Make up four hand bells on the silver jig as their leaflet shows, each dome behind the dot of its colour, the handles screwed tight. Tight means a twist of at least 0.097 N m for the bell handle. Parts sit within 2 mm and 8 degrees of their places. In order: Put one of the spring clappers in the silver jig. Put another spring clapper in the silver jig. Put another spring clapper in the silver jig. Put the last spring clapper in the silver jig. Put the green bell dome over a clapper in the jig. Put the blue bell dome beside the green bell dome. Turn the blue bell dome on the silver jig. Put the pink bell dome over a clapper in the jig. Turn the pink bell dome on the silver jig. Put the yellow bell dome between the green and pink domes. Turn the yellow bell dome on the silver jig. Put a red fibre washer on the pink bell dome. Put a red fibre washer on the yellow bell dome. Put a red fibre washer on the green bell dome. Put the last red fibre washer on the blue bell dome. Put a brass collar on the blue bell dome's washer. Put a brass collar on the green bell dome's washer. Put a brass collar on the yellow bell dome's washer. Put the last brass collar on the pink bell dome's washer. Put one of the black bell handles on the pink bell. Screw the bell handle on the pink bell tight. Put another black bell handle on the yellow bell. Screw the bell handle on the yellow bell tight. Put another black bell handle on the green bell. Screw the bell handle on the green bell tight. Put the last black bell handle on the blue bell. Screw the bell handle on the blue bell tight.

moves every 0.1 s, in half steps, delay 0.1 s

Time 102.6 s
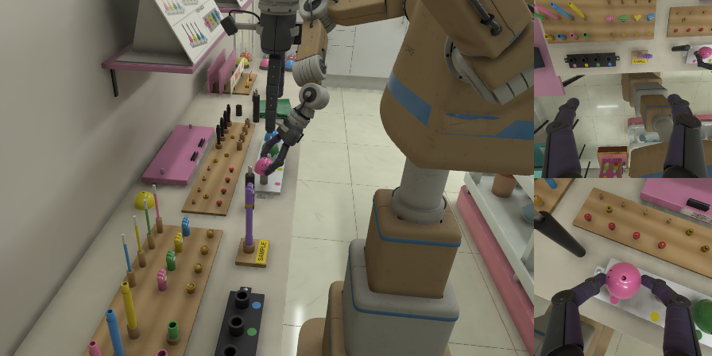C531 R502652518447584487476500597047t500469646i500532646e538560576 L504568420501600500510500600126t500575646i500426647e531494373

R503502499
R501506498
R501508498
R503508499
hold
hold
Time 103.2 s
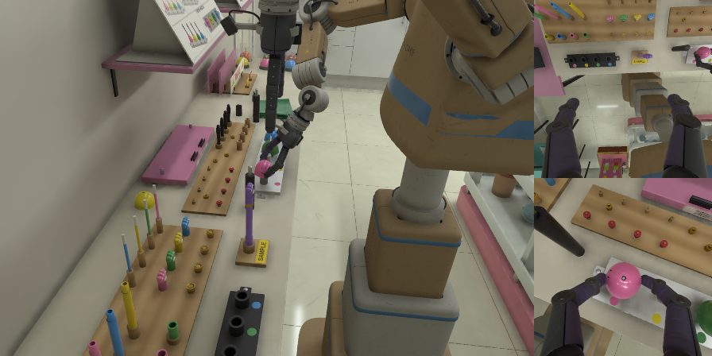C531 R502655518447584487476500597047t500469646i500532646e538561575 L504568420501600500510500600126t500575646i500426647e531494373

R502498501
hold
R503500499
R503506499
R503514499
R501516498
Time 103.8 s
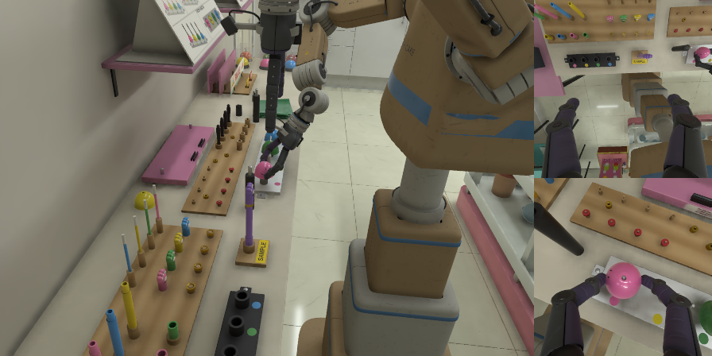C531 R502655518447584487476500597047t500469646i500532646e538562575 L504568420501600500510500600126t500575646i500426647e531494373

R500514500
hold
R502500501
hold
hold
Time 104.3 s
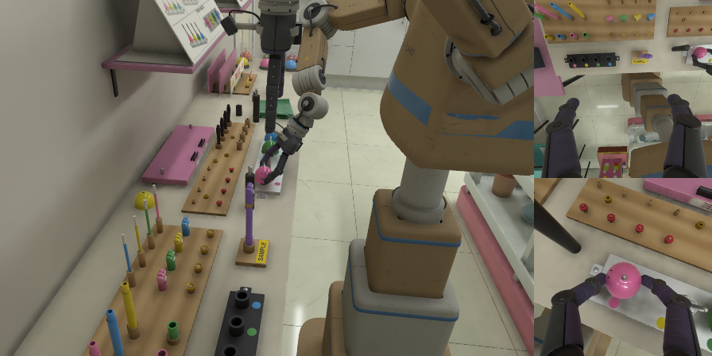C531 R501659518447584487476500597047t500469646i500532646e538564574 L504568420501600500510500600126t500575646i500426647e531494373

R502496501t500508498i500488498
Rt500503499i500496499
Rt500499500i500501500
R503496499498504499500t500497500i500503500
R502496496499528488500t500495500i500505500
R500496496497554477500t500492500i500506500
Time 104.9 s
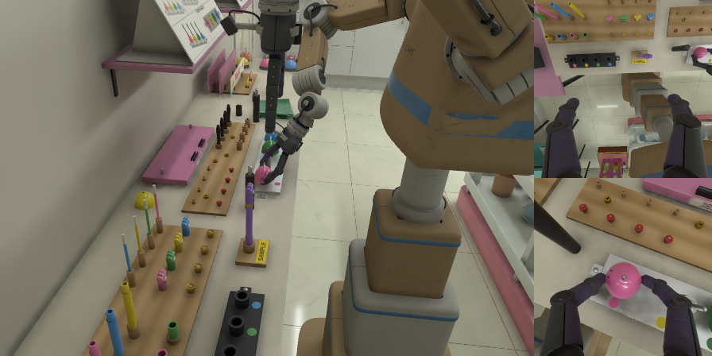C531 R502659518447584487477500597051t500467646i500534646e538564574 L504568420501600500510500600126t500575646i500426647e531494373

R498494495498572471500t500495500i500504500
R495492496497580466500
R499492497493582466500
R501494498489584467500e477490442
R500496500482584470500e481480463
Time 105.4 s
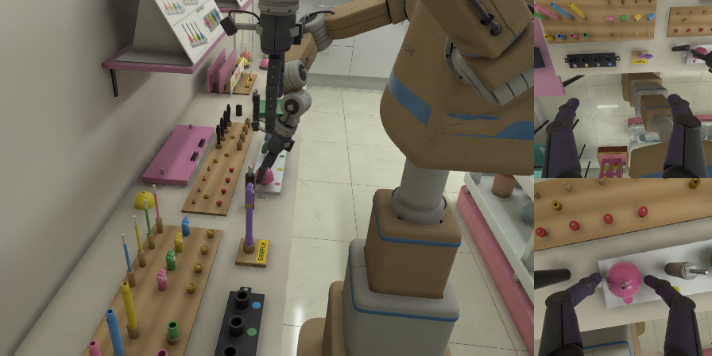C531 R501658517467594507532504595063t500460646i500539646e533569559 L504568419501600500510500600126t500575646i500426647e531494373

R499498502478580475500e488482484
R498500504481568479500
R498498504483556484500t500505500i500495500
R501498503489532491500
Rt500505500i500495500
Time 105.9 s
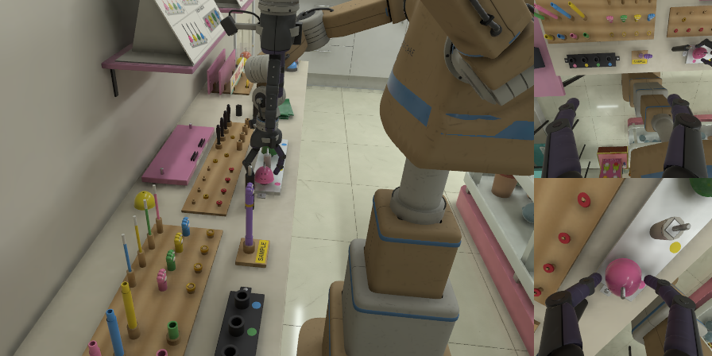C531 R501659517497600503587501549063t500460646i500539646e530566554 L504568419501600500510500600126t500575646i500426647e531494373

Rt500505500i500495500
Rt500505500i500495500
Rt500501500i500499500
Rt500504499i500493499
Rt500508498i500487497
Rt500511498i500484497
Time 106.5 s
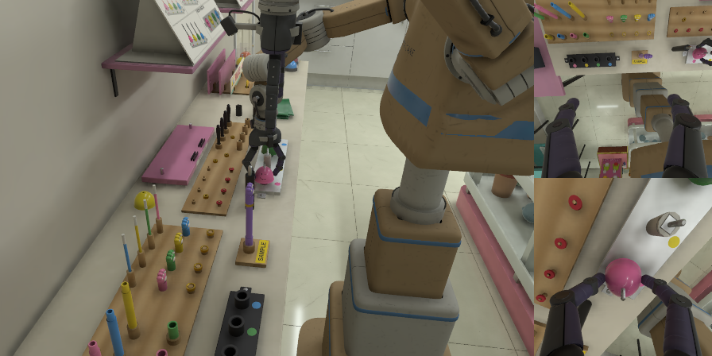C531 R501659517500600500591500540051t500466646i500534647e531567555 L504568419501600500510500600126t500575646i500426647e531494373

Rt500510498
Rt500511498i500484497
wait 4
R504498502
hold
hold
R504498502500468500500
R504498502500436500500
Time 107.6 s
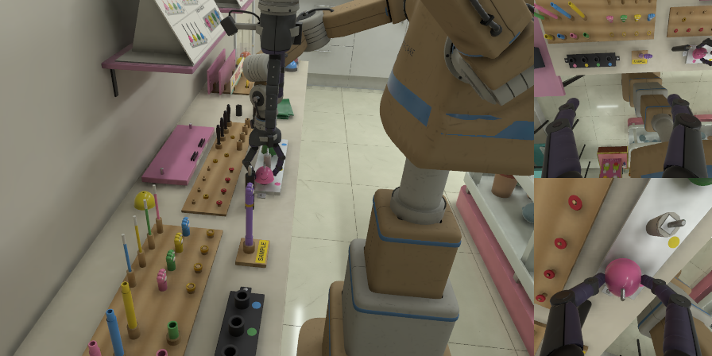C531 R501659517500600500591500541049t500467646i500532646e531567555 L504568419501600500510500600126t500575646i500426647e531494373

R502498501500422500500
R502498501500414500500
R504498502500410500500
R504498502500410500500
R502498501500412500500
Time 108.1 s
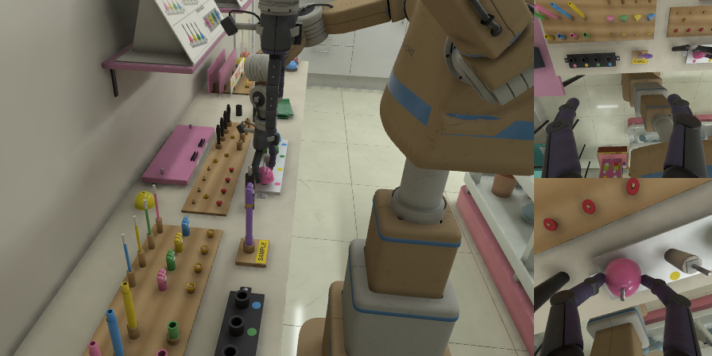C531 R501659518500600500548500588049t500467646i500532646e529562554 L504568419501600500510500600126t500575646i500426647e531494373

R502498501500414500500
R504498502500422500500
R504498502498440499500
R504498502498464499500
hold
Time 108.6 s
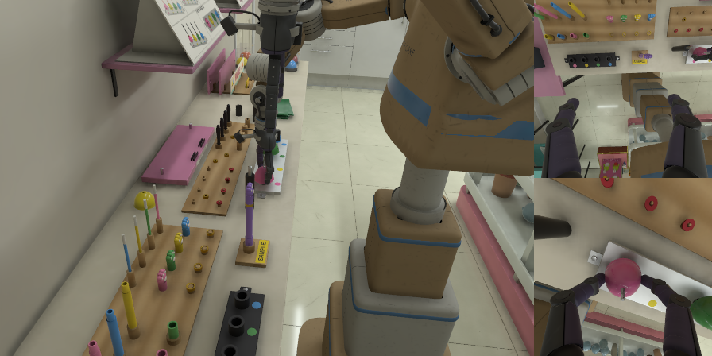C531 R501659518500600501472500596049t500467646i500532646e527558553 L504568419501600500510500600126t500575646i500426647e531494373

R502498501
hold
R504498502499500502500t500508498i500488498
Rt500503499i500496499
R502496501t500499500i500501500
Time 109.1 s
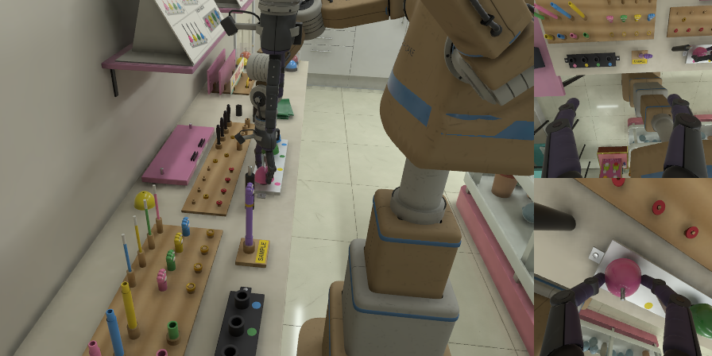C531 R501659518500600500462500593049t500467646i500532646e527558553 L504568419501600500510500600126t500575646i500426647e531494373

Rt500497500i500503500
R502494501t500495500i500505500
R502482501t500494500i500506500
R503466499t500497500i500504500
R504448500
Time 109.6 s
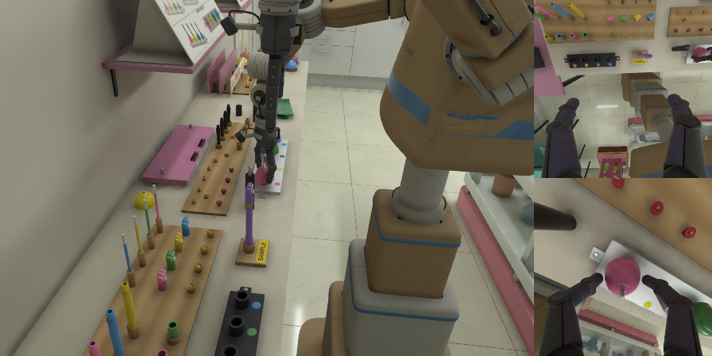C531 R501657518500600500462500593059t500461646i500537647e527556554 L504568419501600500510500600126t500575646i500426647e531494373

R504428502t500496500i500505500
R502408501
R502398501e498430510
R502396501e498414504
R504402502e503412497
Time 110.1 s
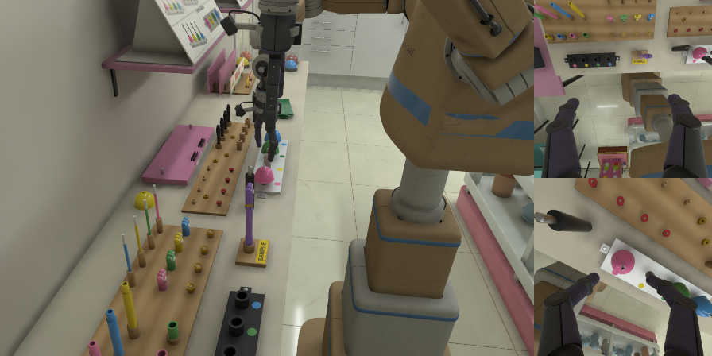C531 R501637518499600499462500593070t500457646i500543647e527543559 L504568419501600500510500600126t500575646i500426647e531494373

R504414500e506428496
R504434500e507448494
R502452501e505464493
R504474502e502486496
R502486501
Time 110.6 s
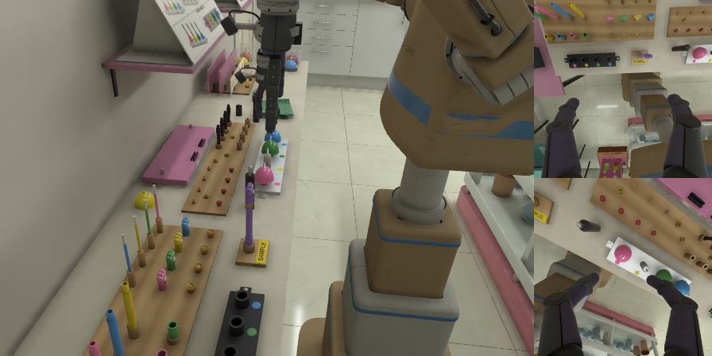C531 R501617518499600500462500593070t500456646i500543646e529525559 L504568419501600500510500600126t500575646i500426647e531494373

hold
hold
hold
hold
B502506505
B506516514
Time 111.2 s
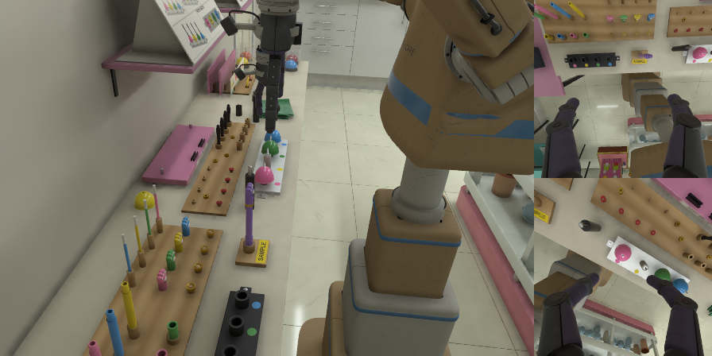C531 R501615518500600500462500593070t500456646i500543646e529524559 L504568419501600500510500600126t500575646i500426647e531494373

B510526523
B514536532
B516545539
B519552546
B521557551
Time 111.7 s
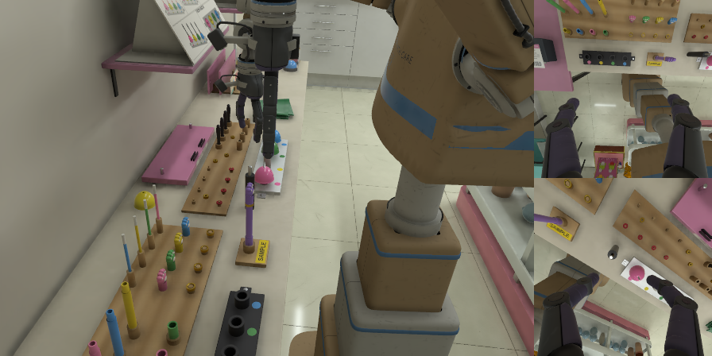C531 R489615493500600500453500589070t500456646i500543646e513524536 L501568395501600500500500600126t500575646i500426647e533495351

B521560553
B521560553
B520558551
B519555548
B518550544
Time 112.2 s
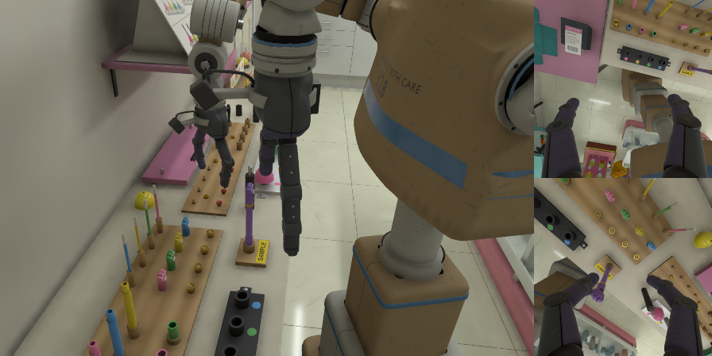C531 R473615439500600500437500578070t500456646i500543646e487524487 L504568346501600500480500598126t500575646i500426647e544494310

B516543538
B512533529
B508523520
B504511510
hold
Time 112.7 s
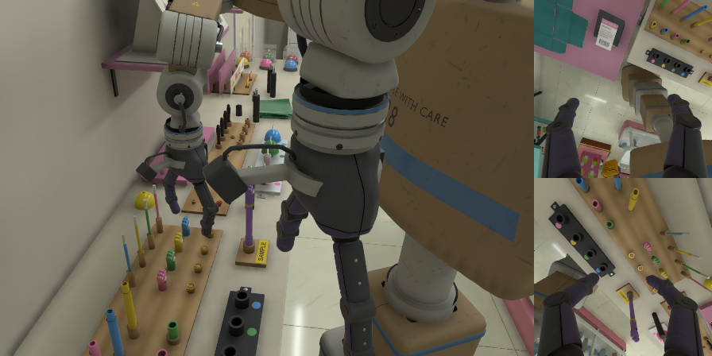C531 R468615403500600500427500569070t500456646i500543646e477524453 L512568315501600501467500595126t500575646i500426647e556494285

hold
R502498501
hold
hold
hold
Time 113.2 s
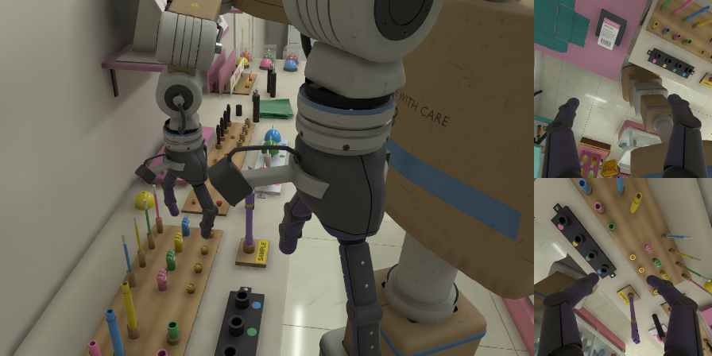C531 R468615402500600500427500568070t500456646i500543646e476524451 L512568315501600500467500594126t500575646i500426647e556494283

hold
R502498505500502500500
R495498515501508503500
R487498529503518503500e501490513
R477496553502524505500e502484531
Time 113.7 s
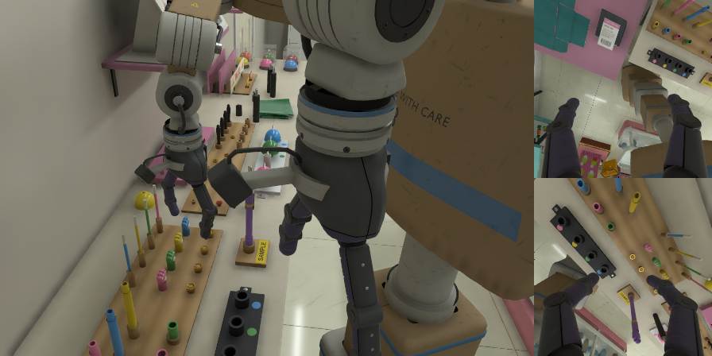C531 R468615404499600500429499570070t500456646i500543646e476524452 L512568314501600500467500594126t500575646i500426647e556494283

R465496574503528508500e500490550
R460498587503534508500
R457498593503538508500
R457498593505540509500
R455498592504540511500
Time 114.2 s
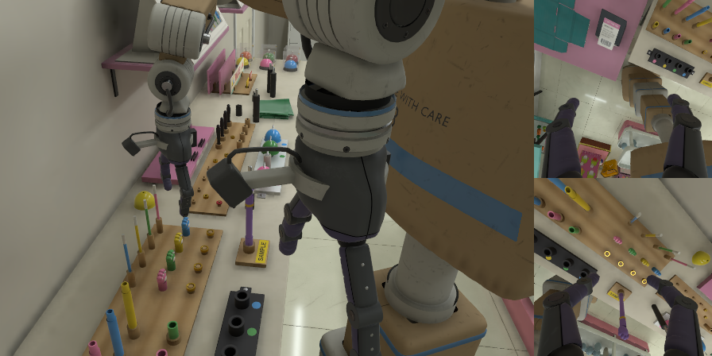C531 R458615423494600504453494588070t500456646i500543646e477522467 L512568315501600500467500594126t500575646i500426647e556494283

R455498592504540511500
R456496590503540512500
R456498590503540512500
R459502589503540512500
R460516587502540514500
